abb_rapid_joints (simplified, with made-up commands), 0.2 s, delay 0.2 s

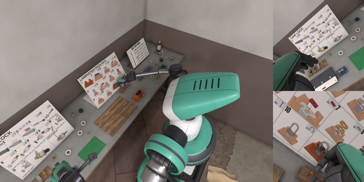R joints 77 43 -83 80 47 -52 49, 648 -213 65, 3 -1 -100, 100 0 3, 2, tips 15 34 123, 16 58 124, 6 43 73, -10 40 65, -21 39 59. L joints -1 67 63 114 81 -111 3, 328 498 381, 0 0 -100, -100 0 0, 96, tips 15 12 123, 21 -106 124, 4 -106 125, -13 -107 122, -28 -104 102. Torso joints 254. Base. Camera 12 469 1127, 37 -52 -77, -82 -57 0
T_ROB_R: MoveAbsJ [76.7,43.0,-83.2,80.2,47.4,-52.4,49.5], v10, fine, tool0;
T_ROB_R: g_MoveTo 1.8;
T_ROB_R: Set_thumb [15.4,33.7,122.9];
T_ROB_R: Set_index [16.0,57.6,124.0];
T_ROB_R: Set_middle [6.3,43.5,72.9];
T_ROB_R: Set_ring [-9.6,39.9,65.3];
T_ROB_R: Set_little [-20.9,38.9,59.0];
T_ROB_L: MoveAbsJ [-1.3,66.8,63.3,113.8,80.9,-110.8,3.0], v10, fine, tool0;
T_ROB_L: g_MoveTo 96.0;
T_ROB_L: Set_thumb [15.0,12.0,123.1];
T_ROB_L: Set_index [21.1,-105.7,124.2];
T_ROB_L: Set_middle [4.0,-106.2,125.3];
T_ROB_L: Set_ring [-12.5,-106.9,121.5];
T_ROB_L: Set_little [-28.2,-104.4,102.2];
Set_torso [253.6];
Set_base [0.0,0.0,0.0];

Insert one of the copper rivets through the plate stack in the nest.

T_ROB_R: MoveAbsJ [76.4,42.3,-83.3,79.0,47.4,-51.9,49.2], v30, fine, tool0;
T_ROB_R: g_MoveTo 3.1;
T_ROB_R: Set_thumb [15.2,33.3,123.9];
T_ROB_R: Set_index [15.1,60.0,124.8];
T_ROB_R: Set_middle [6.4,43.4,73.1];
T_ROB_R: Set_ring [-9.6,40.0,66.1];
T_ROB_R: Set_little [-21.1,39.4,59.6];
Set_base [-0.1,0.1,0.0];
